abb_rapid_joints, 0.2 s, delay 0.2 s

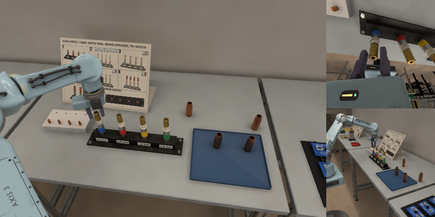R joints -48 51 -67 89 22 87 110, 598 102 147, -1 0 -100, 33 -95 0, 30. Torso joints 505. Base. Camera 48 -173 717, 71 6 -70, 6 -100 -3
MoveAbsJ [-48.0,50.6,-66.6,89.4,22.4,86.7,109.6], vmax, fine, tool0;
g_MoveTo 30.4;
Set_torso [504.5];
Set_base [0.0,0.0,0.0];

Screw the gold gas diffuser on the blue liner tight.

MoveAbsJ [-41.2,43.8,-50.2,87.0,13.2,78.1,70.3], vmax, fine, tool0;
